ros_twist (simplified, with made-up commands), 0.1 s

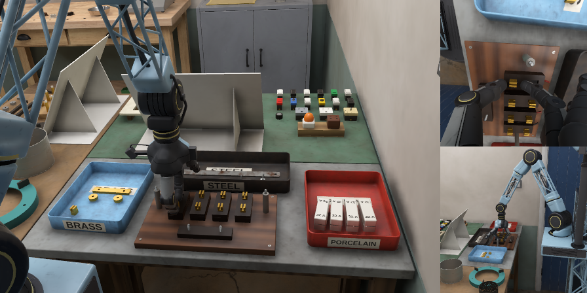R 532 -132 47, 0 0 -100, 100 7 0, 27, tips 0 -26 176, 30 125 157, 0 24 178, -30 125 157. Camera -278 -450 686, 84 20 -50, 20 -98 -6

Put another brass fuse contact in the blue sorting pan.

twist: {linear: {x: 0.011, y: 0.003, z: -0.021}, angular: {x: 0.00, y: 0.00, z: 0.00}}
gripper: {position: 0.018}
thumb: {thumb_x: 0.000, thumb_y: 0.030, thumb_z: 0.000}
index: {index_x: 0.000, index_y: 0.000, index_z: 0.000}
middle: {middle_x: 0.000, middle_y: -0.020, middle_z: 0.000}
ring: {ring_x: 0.000, ring_y: 0.000, ring_z: 0.000}
